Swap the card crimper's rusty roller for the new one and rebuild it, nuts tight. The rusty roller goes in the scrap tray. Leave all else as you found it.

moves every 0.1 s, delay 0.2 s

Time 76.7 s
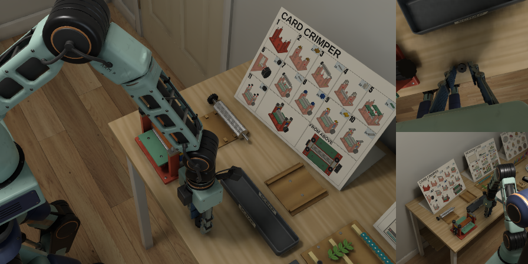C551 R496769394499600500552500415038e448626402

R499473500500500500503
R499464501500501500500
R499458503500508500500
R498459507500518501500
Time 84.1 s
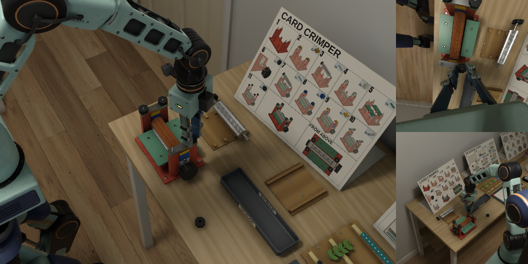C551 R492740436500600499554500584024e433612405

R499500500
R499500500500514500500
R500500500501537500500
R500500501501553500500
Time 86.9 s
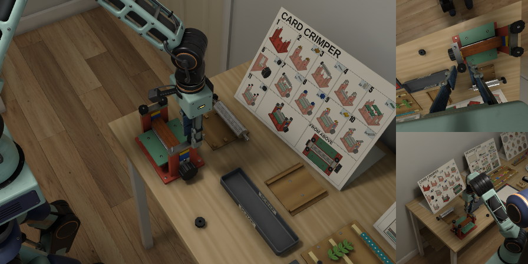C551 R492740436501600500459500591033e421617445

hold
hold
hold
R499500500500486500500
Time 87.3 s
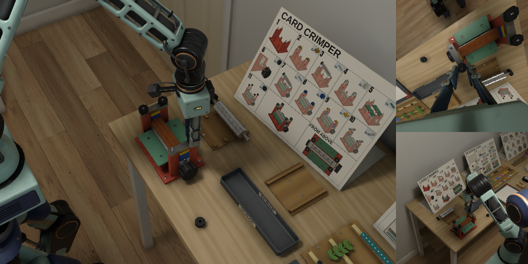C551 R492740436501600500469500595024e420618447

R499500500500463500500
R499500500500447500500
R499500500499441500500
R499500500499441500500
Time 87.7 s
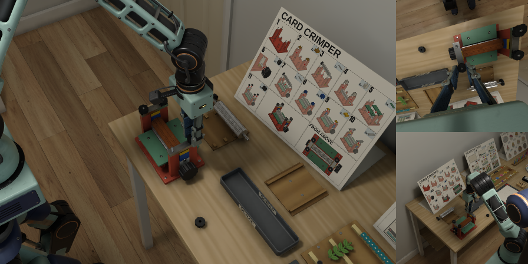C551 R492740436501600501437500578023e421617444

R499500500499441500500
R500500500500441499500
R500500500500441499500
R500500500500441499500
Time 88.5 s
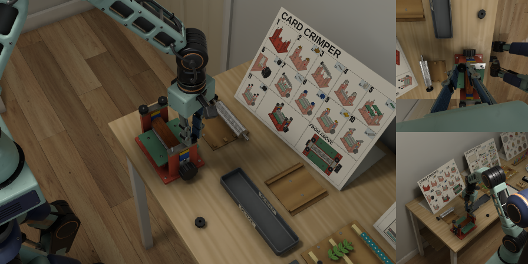C551 R492740436499600500439500421023e425612429

R500499500500441499500
R501499500500442499500
R501499500500442500500
R500499501499441500500
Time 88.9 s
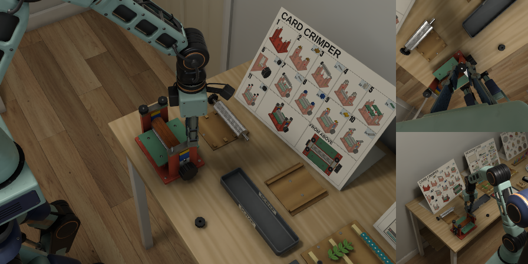C551 R491740436499600500523500403023e427611422

R500499501499442499500
R500499501500442499500
R500499501500442499500
R500499501500441499500
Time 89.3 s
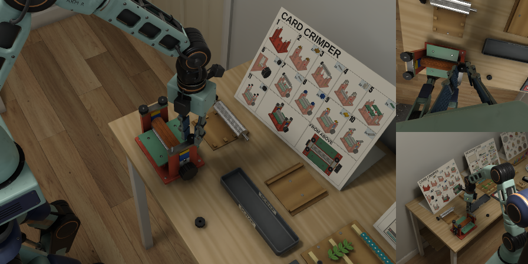C551 R492740436499600500591501458023e429611416

R500499501500442499500
R500499501500442499500
R499499501500442499500
R499499501500455499500
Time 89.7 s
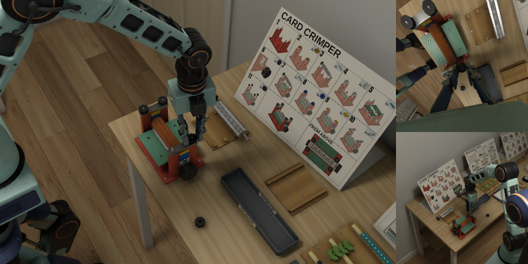C551 R492740436499600499590501544023e431612410

R499499501500478499500
hold
hold
R499499500500501500510
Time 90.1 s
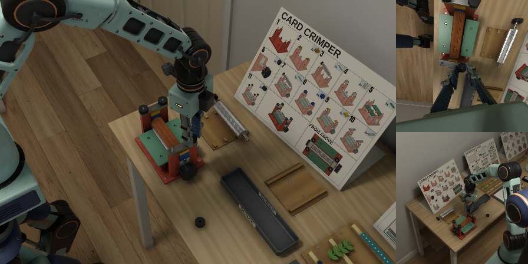C551 R492740436500600499555500584023e432612405

R499499500501501500509
hold
R500501500500500500500
R500501500500504500500
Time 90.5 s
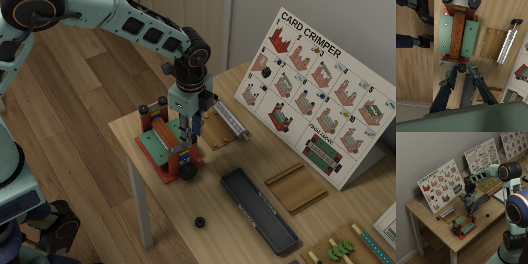C551 R492739436500600500555500583033e432612405

R500500500500525500500
R500500500500547500500
R500500500500556500500
R500500500501560500500
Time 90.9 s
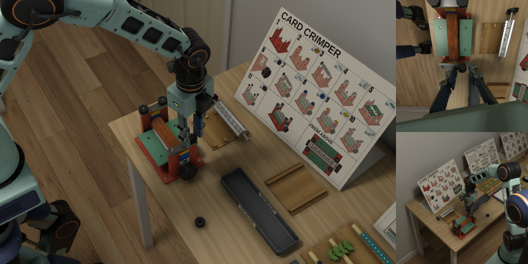C551 R492739436500600500574500567033e431612407

R500500500501559500500
R500500500500558501500
R500500500500559501500
R500500500500557500500
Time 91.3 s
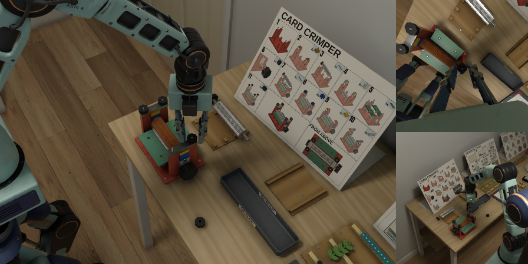C551 R492740436500600500598500483033e429611413

R500500500500559500500
R500500500501558500500
R500500500501558500500
R500500500500558500500
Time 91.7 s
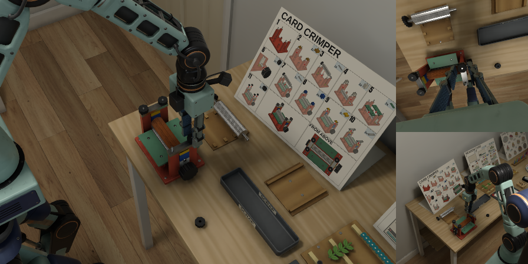C551 R492739436499600500548500412033e428611419

R500500500500559501500
R500500500501558501500
R500500500501558500500
R500500500500558500500
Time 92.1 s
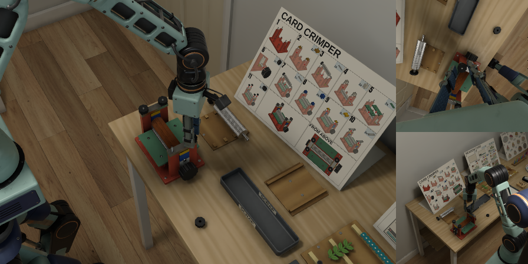C551 R492739436499600500461500408033e426612425

R500500501500558500500
R500500500500559500500
R499501500500559501500
R500501500501559501500
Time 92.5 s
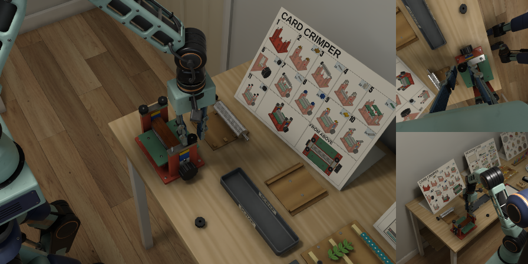C551 R492739436500600501404500472033e424613431

R501500500501559500500
R500500500500558500500
R500500500500557501500
R500501500500555501467
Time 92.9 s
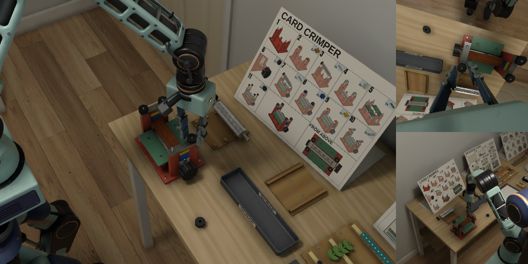C551 R492739436500600501418500558033e422615439

R500500500500534500500
hold
R500500501500501500500
hold
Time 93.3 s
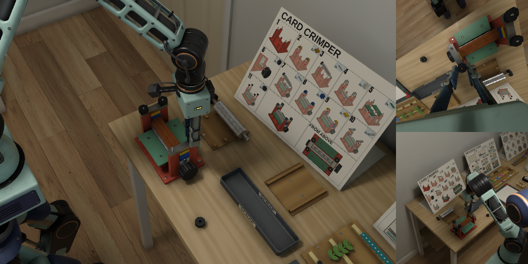C551 R492740436501600500469500595025e421618446

hold
R500500500500495500500
R500500500500475500500
R500500500500453500500
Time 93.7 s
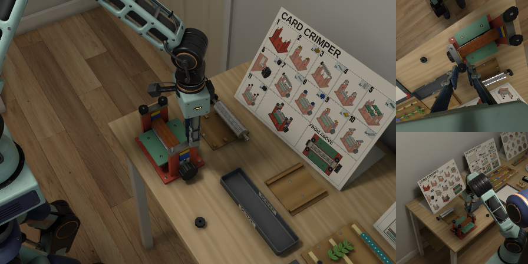C551 R492740436501600500468500595024e421618446

R500500500500443499500
R500499500499441499500
R500499500499441499500
R500499500500441499500
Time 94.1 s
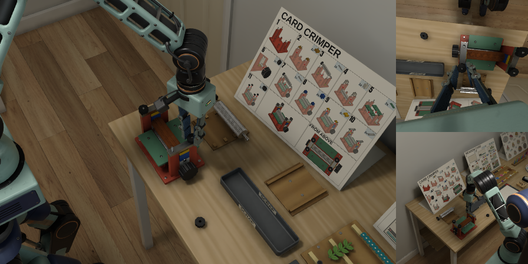C551 R492740436500600501415500552024e422615440

R500499500500441499500
R500499500500442499500
R500499500500442499500
R500499500500442499500
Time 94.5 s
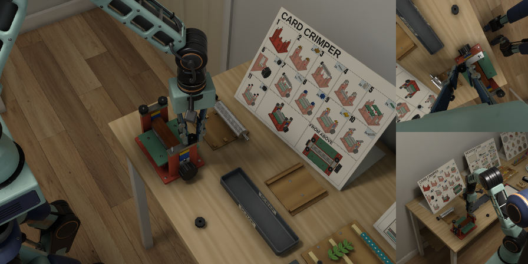C551 R492740436499600500406499465024e424613433

R500499500500442499500
R500499500500441499500
R500499500500441499500
R500499500500442500500
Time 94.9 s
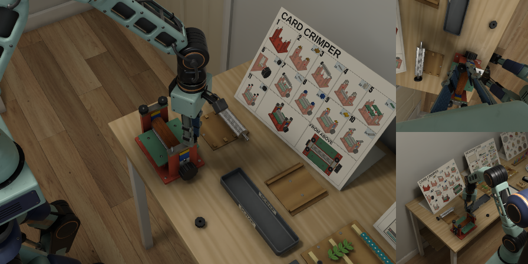C551 R492740436499600500468499405024e426612426

R500499500500443500500
R500499500500442500500
R500499500500441500500
R500499500500441499500
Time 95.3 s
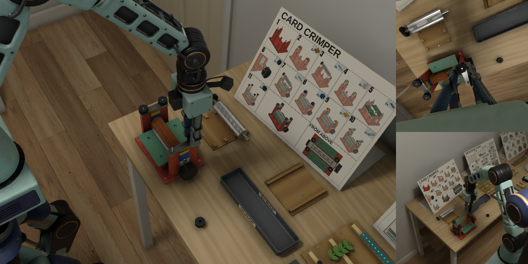C551 R492740436499600500554500416024e428611420

R500499500499441499500
R500499500499441499500
R500499500499441499500
R500499500500442499500
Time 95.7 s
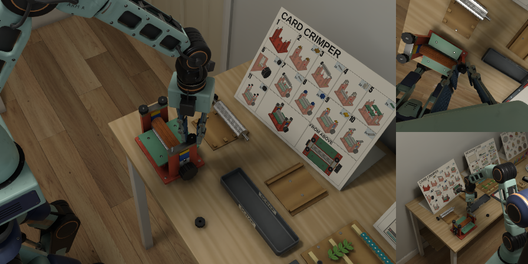C551 R492740436499600499600501490024e430611413

R500499500500441499500
R500499500500445499500
R500499500500467499500
R500499500500488499500
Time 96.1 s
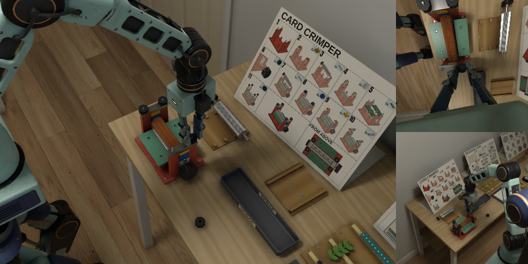C551 R492739436500600499570500571024e431612407

hold
hold
R500499500500501500510
R500499500500501500509
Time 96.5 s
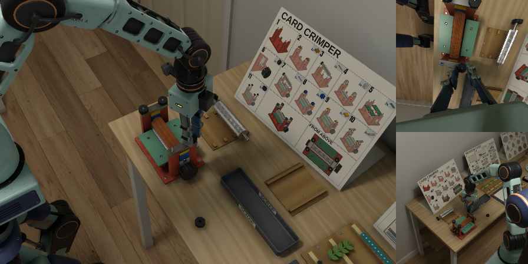C551 R492739436500600499555500584024e432612405

hold
hold
R500500500501504500500
R500500500501525500500
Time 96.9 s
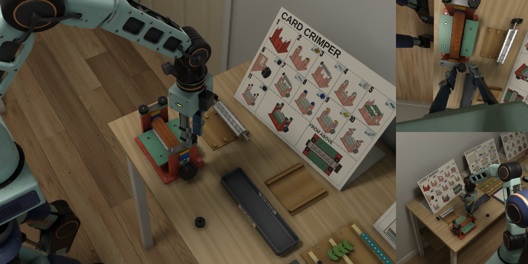C551 R492739436500600499555500583034e432612405

R500500500500547500500
R499500501500556500500
R500500500500558500500
R500500500501559500500
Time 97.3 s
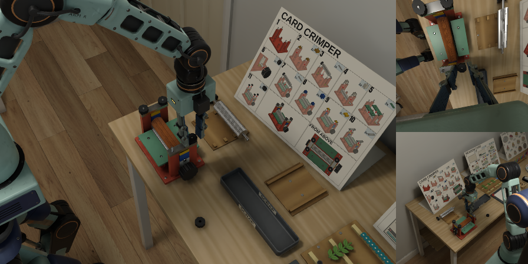C551 R492739436500600499588500548033e431612408

R500500501501558500500
R500500500500558501500
R500500500500558501500
R500500500500557500500
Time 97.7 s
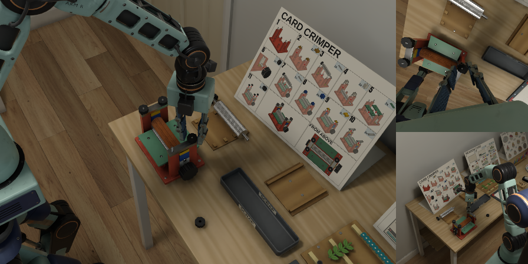C551 R492739436500600500592500461033e429611414

R500500500500558500500
R500500500501559500500
R500501500501559500500
R500500500500558500500
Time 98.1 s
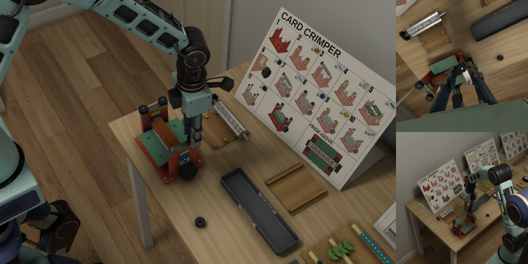C551 R492739436499600500527500404033e427611420

R500500500500558501500
R500500500501559500500
R500500500501558500500
R499500500500559501500
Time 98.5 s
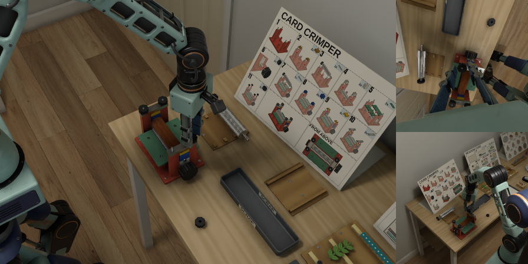C551 R492739436499600500442500418033e426612426

R500500500500558501500
R500500500500557500500
R500500500500558500500
R500501500500558500500e495507522
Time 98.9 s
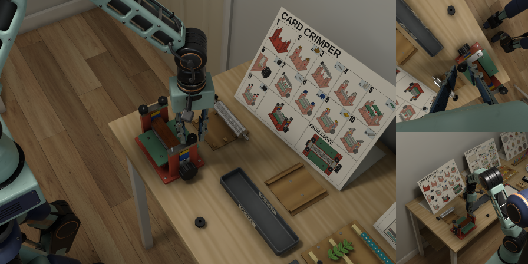C551 R492739436500600501400500495033e424613433

R500501500500559500500
R500500501500558500500
R500500500501555500467
R500500500501534500500
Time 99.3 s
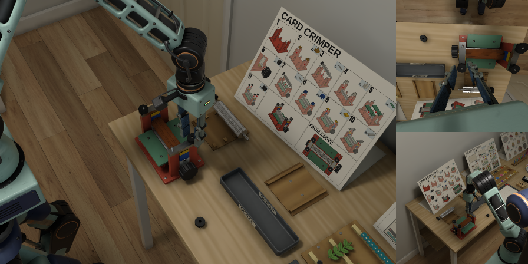C551 R492739436501600500433500574033e421616442

R500500500500510500500
hold
hold
R500500500500500501500
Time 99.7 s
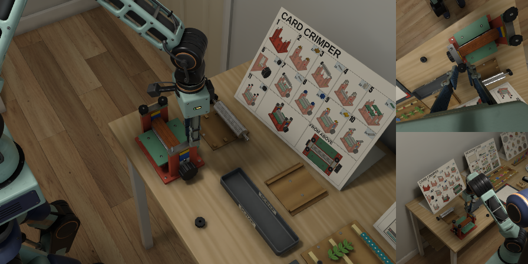C551 R492739436501600500469500595024e420618447

R500500500500496501500
R499500500500475500500
R499500500500453499500
R500500500499443500500
